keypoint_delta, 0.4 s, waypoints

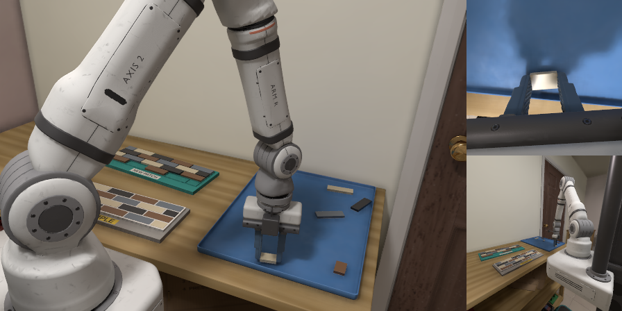R 94 522 652, 1 100 0, 98 0 -18, 33. Base. Camera 549, 2 42 91, 100 -4 0

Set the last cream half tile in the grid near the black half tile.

R481476531533500494469501504 B500500500
